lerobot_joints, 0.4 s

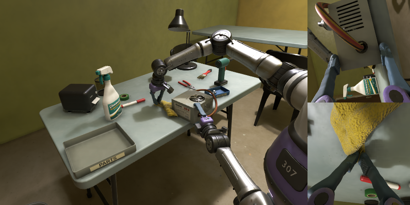R joints -53 116 34 80 -80 68 -111, 511 -579 21, 9 -17 -98, 87 49 0, 2. L joints 49 -15 -83 75 -140 5 -83, 346 -369 43, 9 -100 0, 0 0 -100, 87. Torso joints 38. Camera 582 389 548, -5 -88 -48, -99 9 -7
{"right_j1.pos": -52.6, "right_j2.pos": 116.4, "right_j3.pos": 33.6, "right_j4.pos": 79.5, "right_j5.pos": -80.4, "right_j6.pos": 67.9, "right_j7.pos": -110.6, "right_grip.pos": 2, "left_j1.pos": 48.9, "left_j2.pos": -14.7, "left_j3.pos": -83.3, "left_j4.pos": 75.1, "left_j5.pos": -140.2, "left_j6.pos": 4.7, "left_j7.pos": -83.0, "left_grip.pos": 87, "t1.pos": 37.9}

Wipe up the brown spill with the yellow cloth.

{"right_j1.pos": -46.7, "right_j2.pos": 109.6, "right_j3.pos": 30.4, "right_j4.pos": 84.8, "right_j5.pos": -85.1, "right_j6.pos": 69.6, "right_j7.pos": -110.7, "right_grip.pos": 0, "left_j1.pos": 49.0, "left_j2.pos": -14.7, "left_j3.pos": -83.3, "left_j4.pos": 75.1, "left_j5.pos": -140.1, "left_j6.pos": 4.7, "left_j7.pos": -82.9, "left_grip.pos": 78, "t1.pos": 37.9}
